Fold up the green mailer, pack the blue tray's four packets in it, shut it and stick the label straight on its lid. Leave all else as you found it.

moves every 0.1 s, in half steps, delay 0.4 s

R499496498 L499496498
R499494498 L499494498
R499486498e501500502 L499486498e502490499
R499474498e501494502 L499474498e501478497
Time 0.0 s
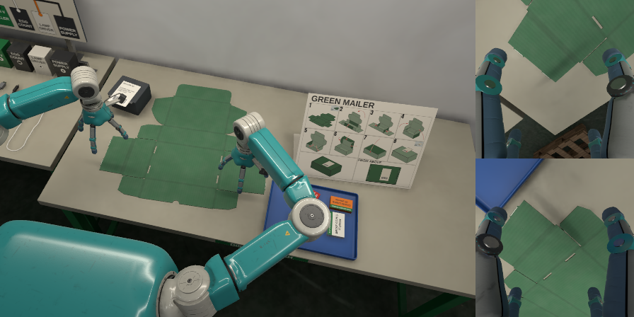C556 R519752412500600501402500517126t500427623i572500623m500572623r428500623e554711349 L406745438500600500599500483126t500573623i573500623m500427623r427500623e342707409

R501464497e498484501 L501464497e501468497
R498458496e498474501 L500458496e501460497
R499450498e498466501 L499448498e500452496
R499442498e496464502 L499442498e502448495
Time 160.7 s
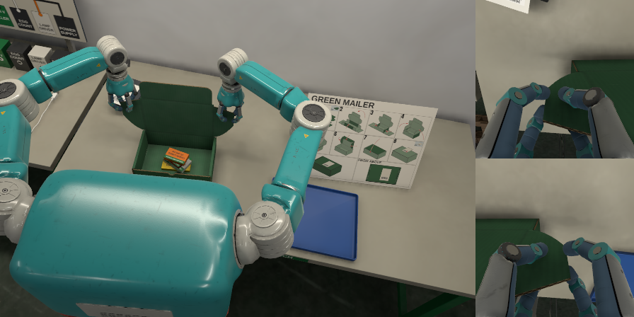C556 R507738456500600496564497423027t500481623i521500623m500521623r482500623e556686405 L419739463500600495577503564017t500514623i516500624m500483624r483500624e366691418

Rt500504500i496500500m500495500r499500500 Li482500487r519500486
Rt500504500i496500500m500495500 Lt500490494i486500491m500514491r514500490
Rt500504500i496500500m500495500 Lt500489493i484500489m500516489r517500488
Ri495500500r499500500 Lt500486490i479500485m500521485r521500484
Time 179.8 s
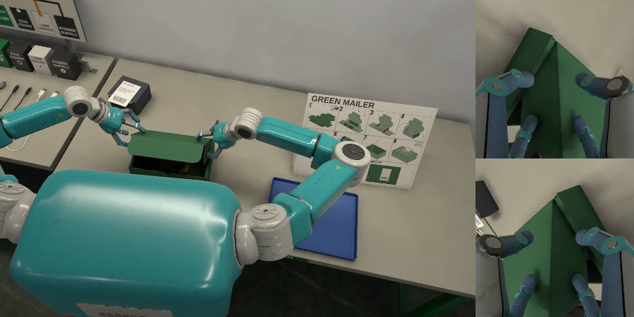C556 R492750436449580530492530405067t500460623i540500623m500540623r460500623e582702385 L428750444558580516516469594065t500539623i539500623m500460623r460500623e336713397

R539464502495508497500t500488500m500518499
R529448493493514494500m500510499r491500499e515458491
R508440479492522492500m500501499e501456504
R489436472490528491500e487456517 Lr501500500
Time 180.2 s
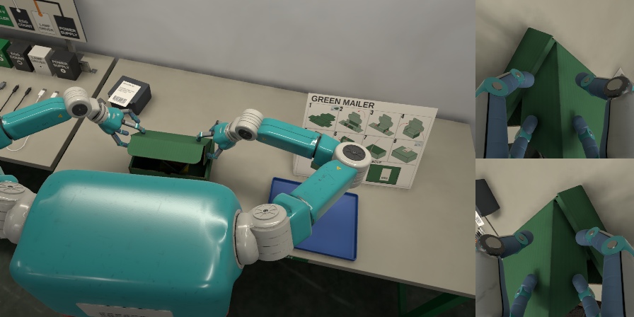C556 R493749436448580530492530405071t500458623i542500623m500543624r458500624e583701384 L428751444558580516516469594066t500539623i539500623m500460623r460500623e336713397

R479438472490532491500r499500500e478456527 Lm500501500
R470446473490532489500e461460539
R459452475488532489500
R445458479488532491500
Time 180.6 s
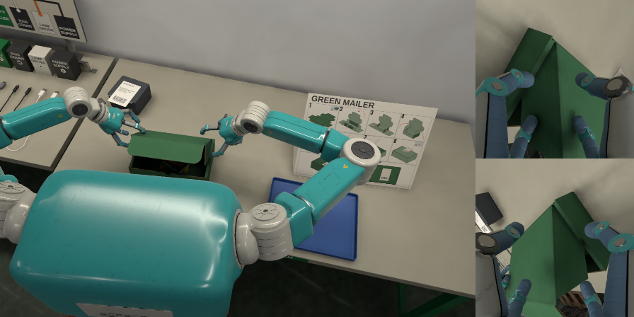C556 R498740435454583531483527405094t500448623i552500623m500555623r448500623e585694383 L428750444558580516516469594066t500539623i539500623m500460623r460500623e336713397

R435474479488532491500
R425482485490532489500
R419490487490532489500 Lr502500500
R412498489490532489500
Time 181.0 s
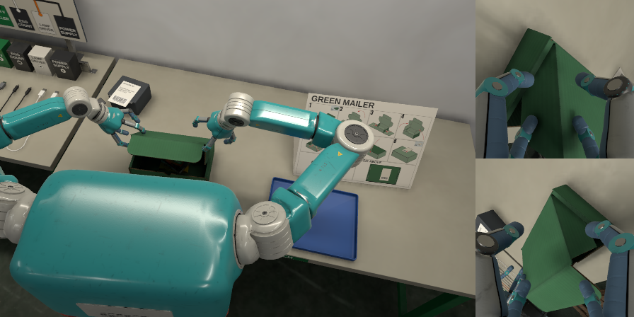C556 R490727429470589534460521411093t500447623i552500623m500554623r447500623e574684394 L428750444558580516516469594066t500539623i539500623m500460623r460500623e336713397

R407506490490530491500 L498496499
R407514492490530491500 L486486515
R411520493490532491500 L476478535
R419524493490530491500 L495494559507502496500
